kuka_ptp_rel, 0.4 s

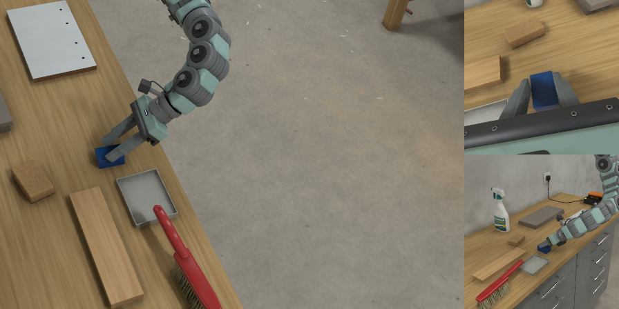R joints 0 0 -15 23 -81 -31 93, 427 -154 45, -7 -78 -62, -100 9 1, 41. Torso joints 534. Base. Camera 1492 -469 1294, -57 35 -75, 41 90 10

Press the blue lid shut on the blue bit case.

PTP_REL {A1 -0.53, A2 -0.03, A3 -0.10, A4 0.32, A5 -0.27, A6 -0.19, A7 -0.87}
GRIP(29.6)
